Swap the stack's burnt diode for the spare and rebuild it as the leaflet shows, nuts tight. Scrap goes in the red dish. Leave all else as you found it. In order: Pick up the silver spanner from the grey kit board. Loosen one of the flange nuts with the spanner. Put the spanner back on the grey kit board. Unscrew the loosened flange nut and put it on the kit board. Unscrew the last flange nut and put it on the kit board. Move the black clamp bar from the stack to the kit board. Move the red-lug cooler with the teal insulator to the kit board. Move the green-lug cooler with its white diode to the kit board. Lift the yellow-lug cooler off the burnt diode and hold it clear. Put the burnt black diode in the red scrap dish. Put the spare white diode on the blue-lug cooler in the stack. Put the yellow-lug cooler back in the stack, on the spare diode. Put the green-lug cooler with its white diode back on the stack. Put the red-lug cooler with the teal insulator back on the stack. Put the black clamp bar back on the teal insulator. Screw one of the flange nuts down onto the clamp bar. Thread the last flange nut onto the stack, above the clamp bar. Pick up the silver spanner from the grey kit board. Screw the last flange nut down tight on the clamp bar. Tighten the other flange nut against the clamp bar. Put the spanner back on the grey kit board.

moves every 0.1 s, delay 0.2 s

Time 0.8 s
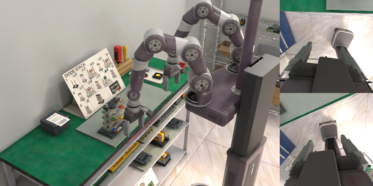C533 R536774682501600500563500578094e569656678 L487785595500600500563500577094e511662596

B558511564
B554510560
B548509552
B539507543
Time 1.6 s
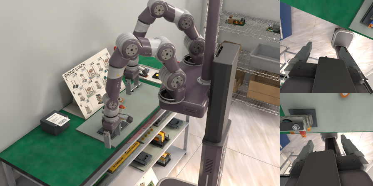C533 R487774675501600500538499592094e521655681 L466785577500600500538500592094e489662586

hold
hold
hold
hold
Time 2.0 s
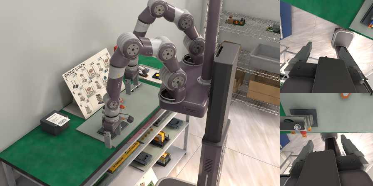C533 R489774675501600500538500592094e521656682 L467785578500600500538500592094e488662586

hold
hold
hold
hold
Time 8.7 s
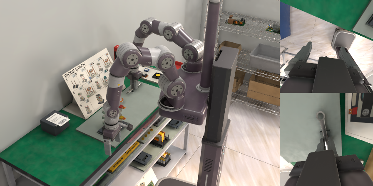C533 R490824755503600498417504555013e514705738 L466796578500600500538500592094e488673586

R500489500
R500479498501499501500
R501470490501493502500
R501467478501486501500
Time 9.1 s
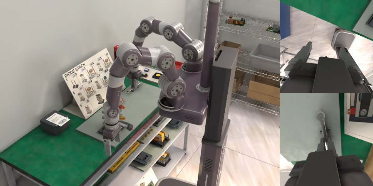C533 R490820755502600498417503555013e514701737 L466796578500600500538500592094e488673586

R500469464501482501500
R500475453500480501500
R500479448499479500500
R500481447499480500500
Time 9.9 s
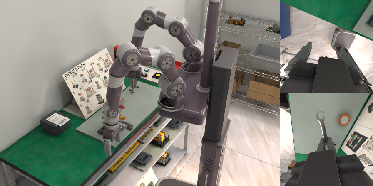C533 R490800719500600501400500504013e515678711 L466796578500600500538500592094e488674586

R501482447499480499500
R501482447499481500500
R500482446499481500500
R500481446499480500500
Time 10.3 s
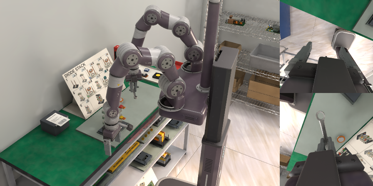C533 R490793697500600501403500476013e518671695 L466796578500600500538500592094e488674586

R501481447499480500500
R501482447498480499500
R500482447498480499500
R500481447499480500500
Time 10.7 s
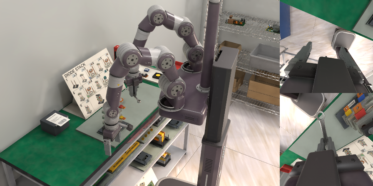C533 R490785674500600501414501449013e523667681 L466796578500600500538500592094e488674586

R501481447499481500500
R501483450499482500500
R501487461499486500500
R501490474499490500500
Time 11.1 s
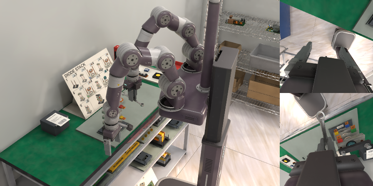C533 R489778652500600501432501427013e527665670 L466796578500600500538500592094e488674586

R501494487499495500500
R501498496
hold
hold
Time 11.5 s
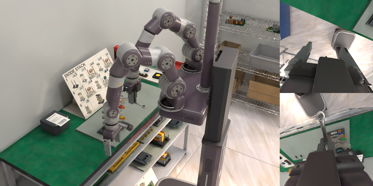C533 R490776645500600501439500421013e529665667 L466796578500600500538500592094e488673587

hold
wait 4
R497503503
R494507506
R493508507
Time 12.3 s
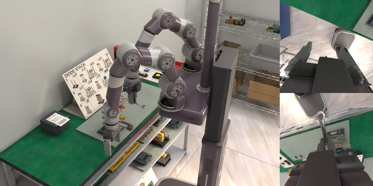C533 R489776645500600500438500421013e528665667 L466796578500600500538500592094e488673586

R493507506
R494504505499501500500
R495501504
R497499502500500500500
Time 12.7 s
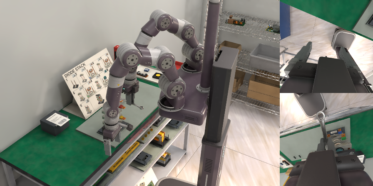C533 R486779647500600500438500421013e524668667 L466796578500600500538500592094e488673586

R495498500500500501500
R492498498500506501500
R489498497500511501500
R490499498500510501500
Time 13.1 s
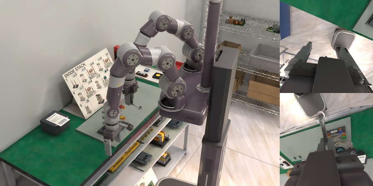C533 R485780648501600500436501423013e523669668 L466796578500600500538500592094e488674586

R492499500500507501500
R494499502500503501500
R497499502499501501500
hold
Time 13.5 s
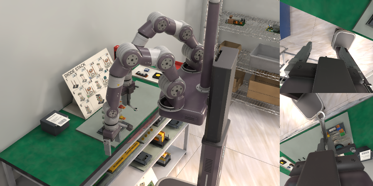C533 R480780647501600500426501433013e522670667 L466797578500600500538500592094e488673586

hold
hold
R503499504500493500500
R506499508500486500500
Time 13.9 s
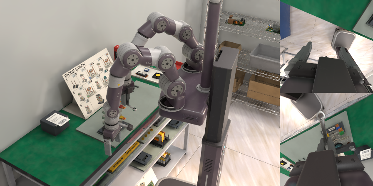C533 R480780647500600500425500434013e521670668 L466796578500600500538500592094e488673586

R507499509500483501500
R507499510501482501500
R507498511501482500500
R506498512501482500500
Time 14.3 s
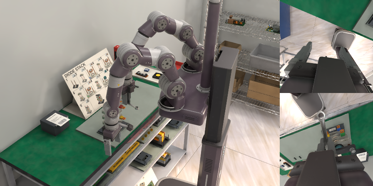C533 R482780649500600499438499422013e523669669 L466796578500600500538500592094e488673586

R506499512502482500500
R505499512502482501500
R504499512501482501500
R503499511501484500500
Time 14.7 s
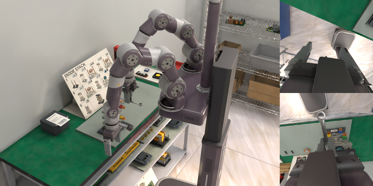C533 R484780654501600499459500409013e524667671 L466796578500600500538500592094e488673586

R502499507501490500500
hold
hold
hold
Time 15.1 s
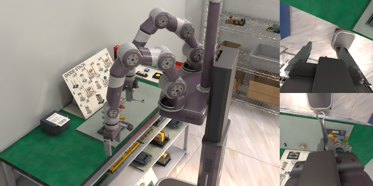C533 R485780657501600499477500403013e524667673 L466796578500600500538500592094e488674586

R506499499500502501500
R512498497500505501500
R519497496501505500500
R519494495500503500500
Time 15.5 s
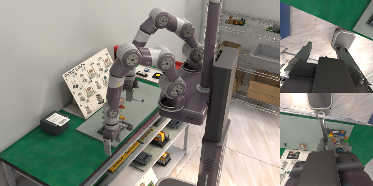C533 R486780656500600500474500403013e525666672 L466797578500600500538500592094e488674586

R510492492500503499500
R498489489500505499500
R490486482500507500500
R486485476499509500500
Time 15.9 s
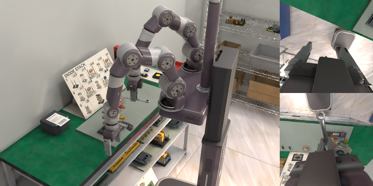C533 R491777654500600501468501405013e528664671 L466796578500600500538500592094e488674586

R488491478499508500500
R490497481499507500500
R486504475500509500500
R481508466500512500500
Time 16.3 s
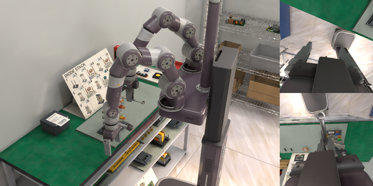C533 R486773644501600500458500409013e527665667 L466797578500600500538500592094e488673586

R480510464500512501500
R483509469499510501500
R491505483499506501500
R498501495
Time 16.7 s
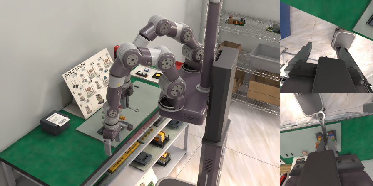C533 R477776631501600501444501417013e521675658 L466797578500600500538500592094e488673587

hold
hold
hold
hold
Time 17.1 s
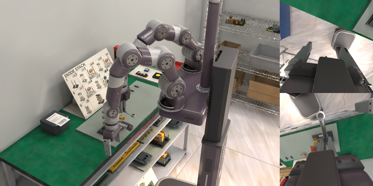C533 R476777628500600500441500419013e521676658 L466796578500600500538500592094e488673587

hold
hold
R502499501
hold
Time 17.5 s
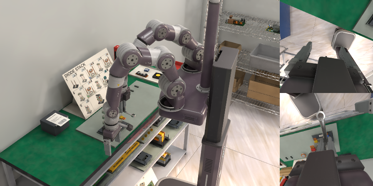C533 R476778628500600500441500419013e521676658 L466797578500600500538500592094e488673586

hold
hold
R498503503500501500500
R495506505499502501500
R494504505
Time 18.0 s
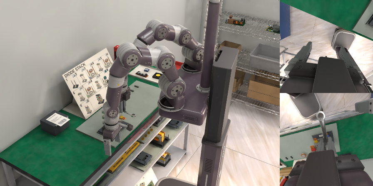C533 R475778628500600500440501420013e520677658 L466796578500600500538500592094e488673587

R495501504
R496499502
R496499499500501500500
R494499497500506500500
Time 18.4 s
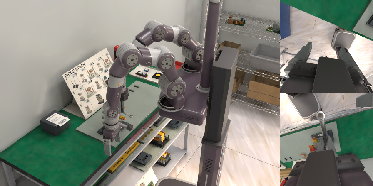C533 R473780630500600500439500421013e519678658 L466796578500600500538500592094e488673587

R492498496500511501500
R491499498500511501500
R491499501500508501500
R495499502
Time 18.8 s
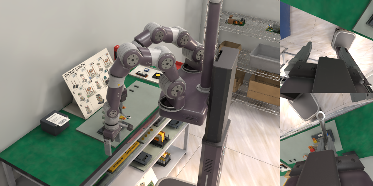C533 R470780628500600500429500430013e517680657 L466796577500600500538500592094e488673586

R498499502
R500498501
hold
hold
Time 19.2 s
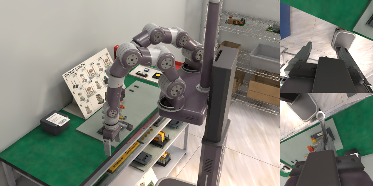C533 R468780629500600500427500432013e516681658 L466796578500600500538500592094e488673587

R501499501
R501499502
R504499504500494500500
R507499507500487500500
R508499509500484500500
R508499511500482500500
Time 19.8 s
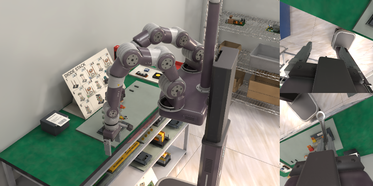C533 R468780629500600500430500428013e517680658 L466796578500600500538500592094e488673587

R508499512501482500500
R507499512501482500500
R506499512501482500500
R506499512501483500500
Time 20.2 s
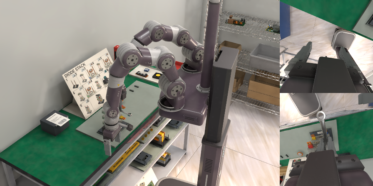C533 R471780633500600499450499414013e518677661 L466796578500600500538500592094e488673587

R505499512501483500500
R504499511501484500500
R503499508501490500500
hold
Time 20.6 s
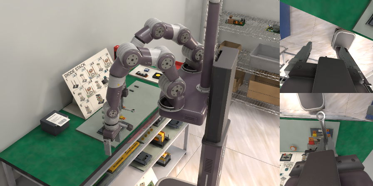C533 R473780637500600499473499404013e519675663 L466796578500600500538500592094e488673587

hold
R501499501
R502499501 L501498503500502500460
R507499499500503500500 L501493511500512500460
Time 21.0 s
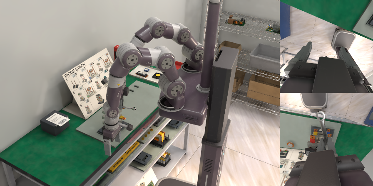C533 R473780638500600499479500402013e519675663 L466797578500600500538500592094e488673587

R513499498500506500500 L500488520500524500460
R519497503500506501500 L500481532500538500464
R520494509500505500500 L498476542500549500500
R515493514500506500500 L498473547501555500500
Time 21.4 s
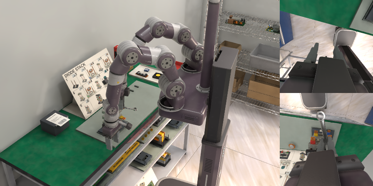C533 R476780638500600500474500403013e521673663 L466793583500600500560500580037e490670593

R507492517500507500500 L498474548501556500500
R503492520500509500500 L497474547501556500500
R503491524500511499500 L497474546501556500500
R504490536500515500500 L497473547501557499500
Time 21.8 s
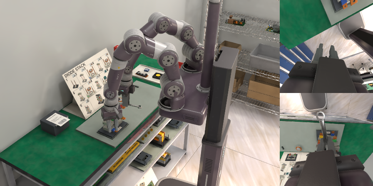C533 R481777644499600499465499406013e524668667 L464782603500600499599500513025e496662606

R505490548501520500500 L498474548501557499500
R506493554501523500500 L498474548502556499500
R506498556501523500500e500490527 L498476547502556499500e506497509
R506505555501523500500 L497482542502556500500e506498515
